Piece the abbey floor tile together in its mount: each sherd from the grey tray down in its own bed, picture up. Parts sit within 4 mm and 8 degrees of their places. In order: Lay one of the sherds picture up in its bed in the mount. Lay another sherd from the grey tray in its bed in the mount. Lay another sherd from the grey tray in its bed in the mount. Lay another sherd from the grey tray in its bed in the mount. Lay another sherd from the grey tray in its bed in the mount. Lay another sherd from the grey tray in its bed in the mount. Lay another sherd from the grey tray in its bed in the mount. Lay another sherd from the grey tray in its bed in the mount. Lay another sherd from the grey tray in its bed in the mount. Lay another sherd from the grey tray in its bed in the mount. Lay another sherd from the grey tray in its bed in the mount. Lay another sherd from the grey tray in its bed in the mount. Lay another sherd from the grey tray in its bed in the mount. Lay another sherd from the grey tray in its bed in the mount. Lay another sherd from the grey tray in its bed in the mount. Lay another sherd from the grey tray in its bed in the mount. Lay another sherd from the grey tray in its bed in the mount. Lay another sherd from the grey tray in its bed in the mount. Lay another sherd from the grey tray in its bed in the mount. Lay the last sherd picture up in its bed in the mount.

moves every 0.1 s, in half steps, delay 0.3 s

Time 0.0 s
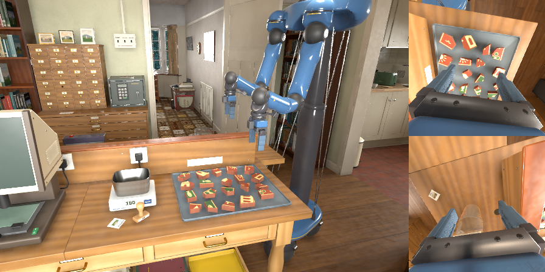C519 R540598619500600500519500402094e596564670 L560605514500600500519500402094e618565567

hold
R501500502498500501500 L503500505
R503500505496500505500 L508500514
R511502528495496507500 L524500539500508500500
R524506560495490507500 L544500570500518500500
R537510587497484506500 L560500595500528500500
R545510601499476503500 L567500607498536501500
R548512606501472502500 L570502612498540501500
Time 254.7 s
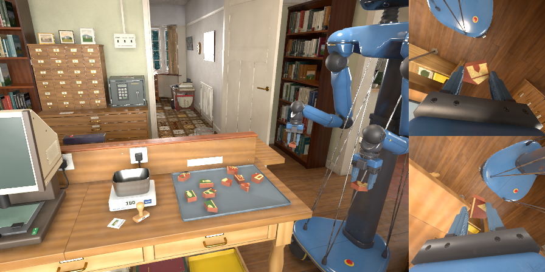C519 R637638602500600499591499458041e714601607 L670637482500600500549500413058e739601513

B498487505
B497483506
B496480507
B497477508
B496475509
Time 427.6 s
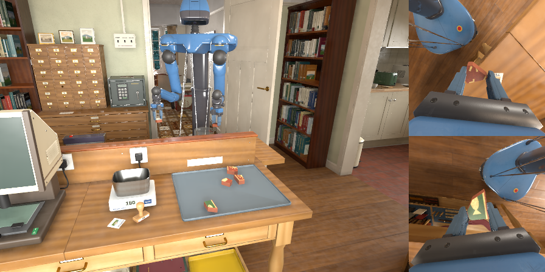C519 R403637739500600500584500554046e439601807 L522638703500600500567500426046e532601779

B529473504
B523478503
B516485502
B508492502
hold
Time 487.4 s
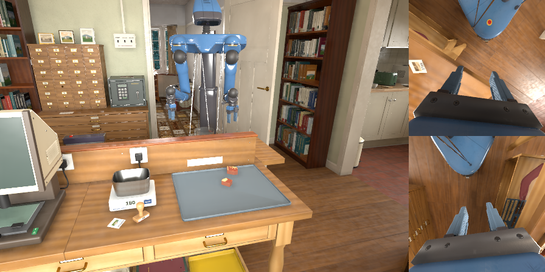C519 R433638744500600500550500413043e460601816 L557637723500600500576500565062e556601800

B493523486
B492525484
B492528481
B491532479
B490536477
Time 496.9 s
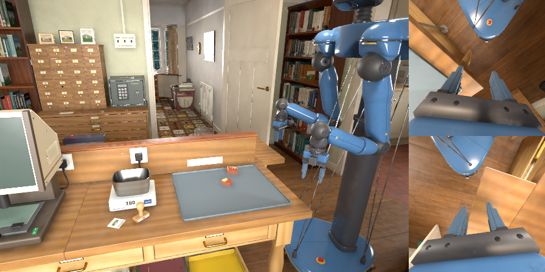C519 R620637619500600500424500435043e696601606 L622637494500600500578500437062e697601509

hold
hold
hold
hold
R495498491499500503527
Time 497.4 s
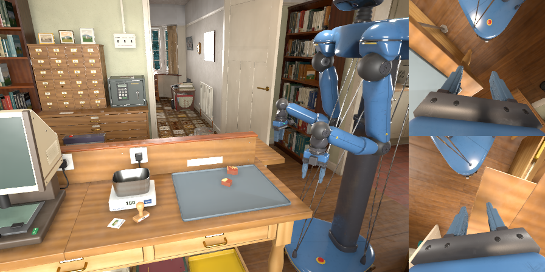C519 R620637619500600500424501435043e696601606 L622638494500600500578500437062e698601509

R489496476500500504500
R475492447499500507500
R460488421499500510500
R450484402497500511500
R442480393492500511500
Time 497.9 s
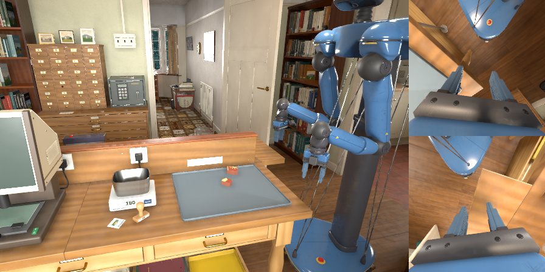C519 R617636613497600500424498435057e695602610 L622637494500600500577500437062e698601509

R437478391491500512500
R432476391490500510500
R428474396491500508500
R422472402492502507500
R415472410496514505500
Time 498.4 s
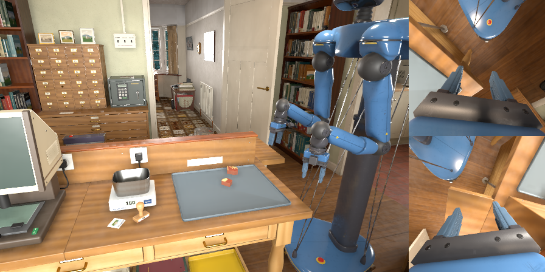C519 R603632588487599496425488435070e682605616 L622637494500600500577500437062e698601509

R407474419497530502500
R397480431498542501500
R392488441503550501500
R389500452507554496500
R389510461510552490500
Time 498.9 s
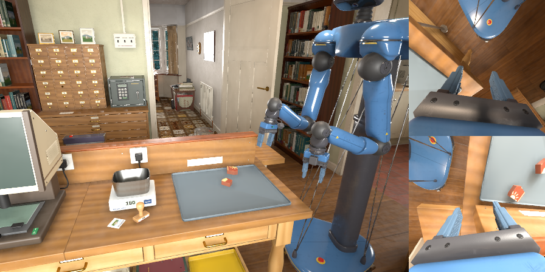C519 R580625564483598495416482448070e655605604 L622637494500600500577500437062e698601509

R407520474513544486500
R427526481513536486500
R438528484513532486500
R443536484510524490500
R446548485507514496500
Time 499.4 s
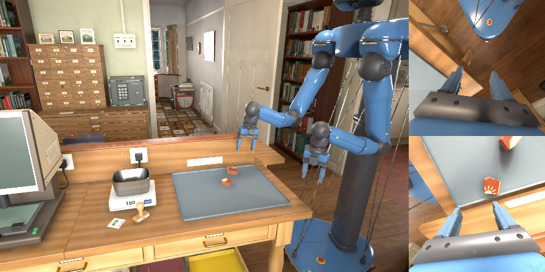C519 R551629552494599512400495492070e622589584 L622637494500600500577500437062e698601509

R455554486502508499500
R476548493
R490538499
R497524502
R498510501
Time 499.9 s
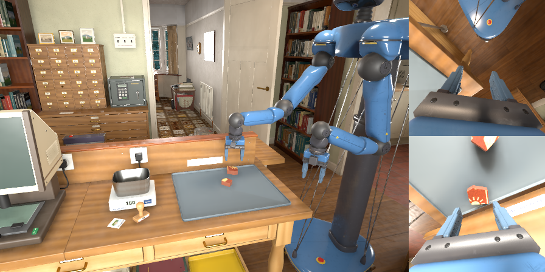C519 R539639548502598518400501505070e608575577 L622637494500600500577500437062e698601509

R501504502
hold
hold
hold
hold
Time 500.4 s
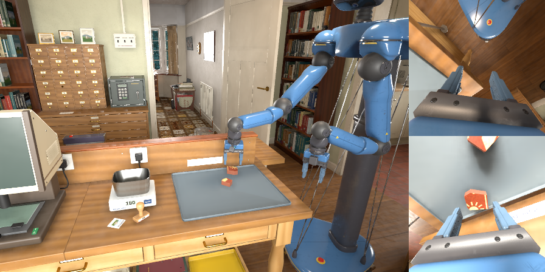C519 R539644548501599517400500505070e607572577 L622637494500600500577500437062e698601509

R501514502
R501530502
R499536503
R498536501
R500526500
R500516500
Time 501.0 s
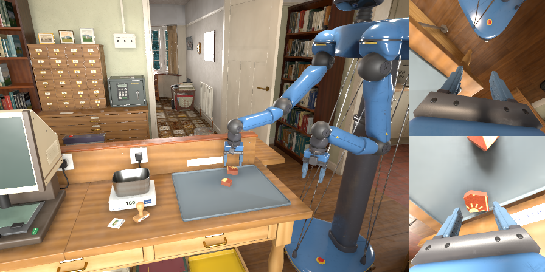C519 R539647548501599517400500505070e606572576 L622637494500600500578500437062e698601509

R500508500
R500502500
hold
hold
R500500500500500500460
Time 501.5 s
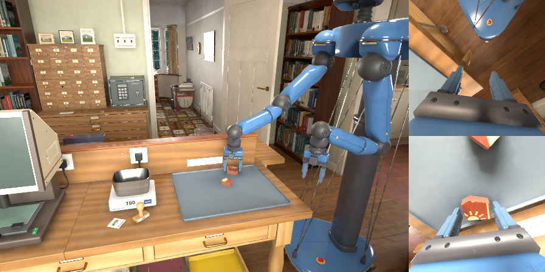C519 R539654549501599517400500505070e603567575 L622637494500600500577500437062e698601509

R500500500500500500460
R500498500500500500460
R500498500500500500460
R500500500500500500490
R500498500500500500490
R500498500501500502490
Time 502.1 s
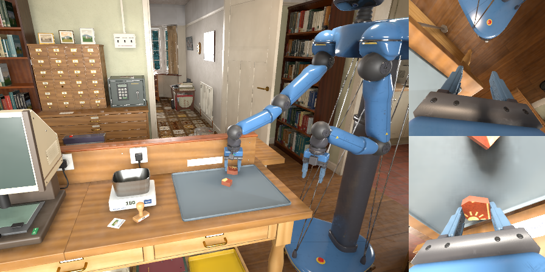C519 R539654548501599517400500505057e603567575 L622637494500600500578500437062e698601509

R500490500
R502476499
R506452499
R512430500499498498500
R529430502499494498500
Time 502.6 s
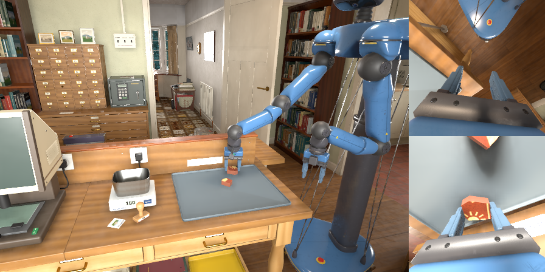C519 R538652549501598518400500505057e605570576 L622637494500600500578500437062e698601509

R551442506500488500500
R567452509498484501500
R572460510496480505500 L497500502
R579470513491476509500 L489500504499500503500
R585476517489472513500 L478498506498500505500
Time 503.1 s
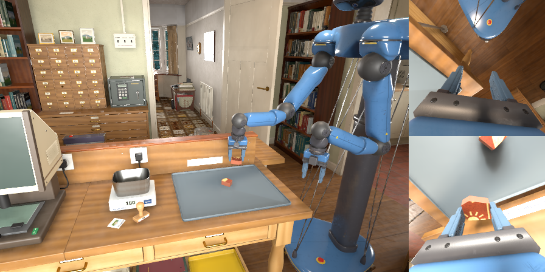C519 R545638549500599516400500500057e614581579 L622637494500600500578500437062e698601509

R597482526489466513500 L447498511498498505500
R608486538492462511500 L413500521500496504500
R610494553495462507500 L389500528502494503500
R605502565498462501500 L379500529502490503500
R596510577502462499500 L377500530501490502500
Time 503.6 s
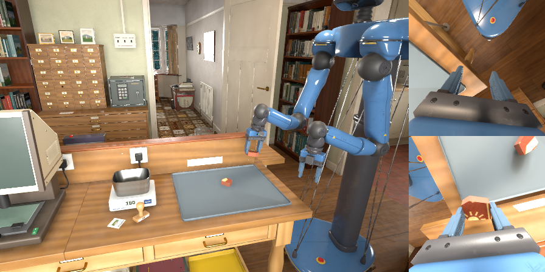C519 R571629554485599505405487473057e644601595 L613637496496600499578502438062e688604505

R587514586503462498500 L377498530500490500500
R579516596504460495500 L379498529502490499500
R572518604507460492500 L379498529503490496500
R564518611508462489500 L379500529502492495500
R559518614508462486500 L377500530500492496500
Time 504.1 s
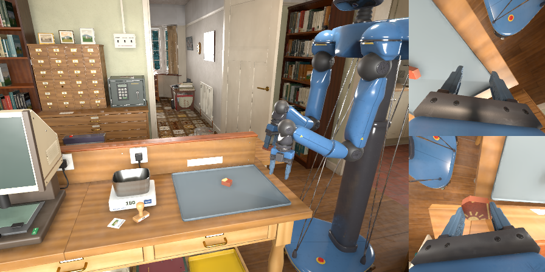C519 R597630574483599499421485441057e672606613 L580638504496600499583503445062e655605504

R553520615507464487500 L379500529499490498500
R549518612505468488500 L380502528500490500500
R541516598504478491500 L388508526501494502500
R531514579504488491500 L404516521501496502500
R519510551 L436520513
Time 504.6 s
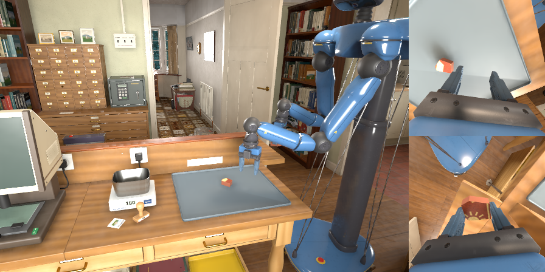C519 R614635604494600499446496416057e694602613 L546638513501600499588499452062e622592507

R510506526502500495500 L466520505
R504502511 L488516502
hold
L500502500
hold
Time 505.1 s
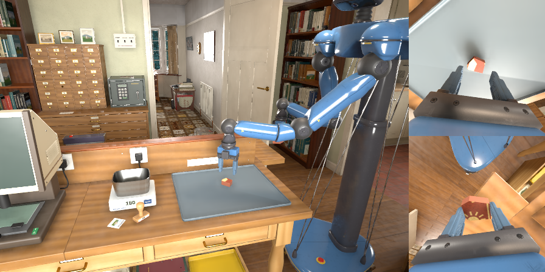C519 R620637619500600500452500412057e696601606 L528642517501600500589499455062e608581509

hold
hold
hold
L502514499
L503530498500498500500
L502538499
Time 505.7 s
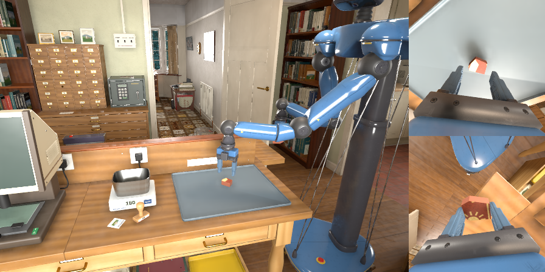C519 R620637620500600500452500412057e695601606 L528643517500600500589500455062e607581510

L500538500
L500528500
L502518499
L500508500
hold
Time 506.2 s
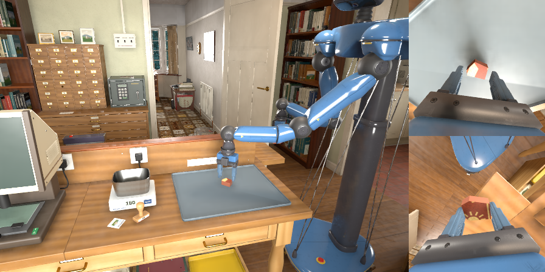C519 R620637620500600500452500412057e695601606 L528650517500600500590500456062e607580510

hold
hold
L502500499500500500460
L502500499500500500460
L500500500500500500460
hold
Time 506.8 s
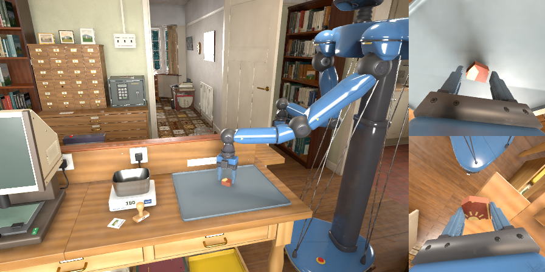C519 R620637620500600500452500412057e695601606 L528653517500600500590500455062e606580510

L500498500500500500460
L500498500500500500490
L500494500500500500490
L500484500500500500490
L506464499
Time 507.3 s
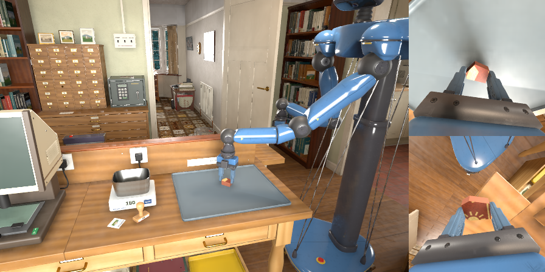C519 R620637620500600500452500412057e695601606 L528653517500600500590500455049e606580510

L514440497500502500500
L539438492500512500500
L575456483500528500500
L605476475500542500500
L620488472499554498500
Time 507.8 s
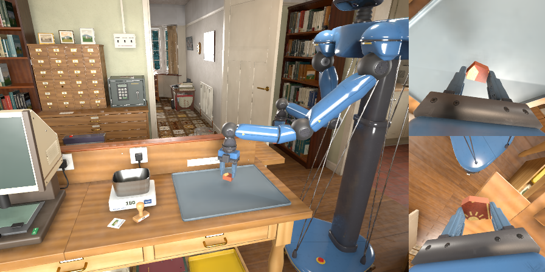C519 R620637620500600500452500412057e695601606 L530643517499600500589500454048e609582509

L625496469499562498500
L628500470498564501500
L626500471497564504500
L626500471497566504500
L628500470497566504500
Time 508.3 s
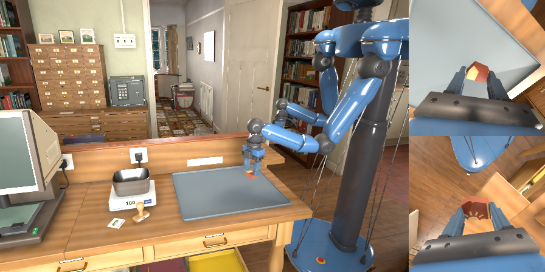C519 R620637619500600500452500412057e695601606 L560638510498600500558501419048e634599506

L628500470496564500500
L628500470496564497500
L626500471496562497500
L618498473496554497500
L601498476497536495500
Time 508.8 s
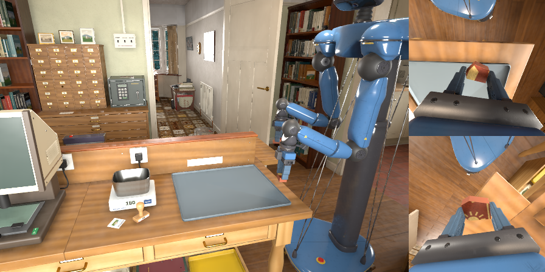C519 R620637620500600500452500412057e695601606 L598638501495600500495500400048e676606504

L577500482499520494500
L547502490501508493500
L522502494
hold
hold
